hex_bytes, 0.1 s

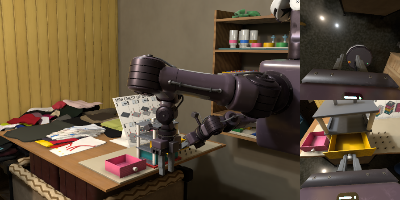R 146 445 1366, -57 62 54, 69 1 72, 16. L 61 438 1078, 0 100 0, 72 0 69, 36. Base. Camera 554, 0 17 99, 100 0 0

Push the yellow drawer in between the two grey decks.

8537F38737EB804811FFF800800800800800800AB5800800800
